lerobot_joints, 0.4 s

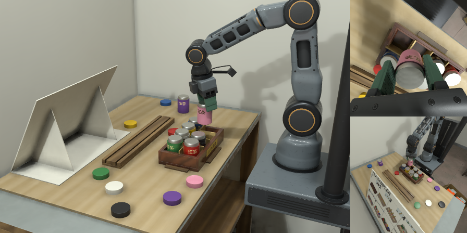R joints -4 0 121 -9 68 -35, 375 -3 972, -15 -15 -98, -68 73 -1, 51. Torso joints 422. Base. Camera -54 1205 1444, 39 -84 -38, -91 -41 0
{"j1.pos": -4.1, "j2.pos": 0.2, "j3.pos": 121.0, "j4.pos": -8.6, "j5.pos": 68.4, "j6.pos": -35.0, "grip.pos": 54, "t1.pos": 421.6, "forward.pos": 0.0, "left.pos": 0.0, "turn_left.pos": 0.0}

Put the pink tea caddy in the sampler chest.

{"j1.pos": -7.4, "j2.pos": 1.3, "j3.pos": 123.7, "j4.pos": -8.0, "j5.pos": 64.9, "j6.pos": -33.1, "grip.pos": 43, "t1.pos": 421.6, "forward.pos": 0.0, "left.pos": 0.0, "turn_left.pos": 0.0}
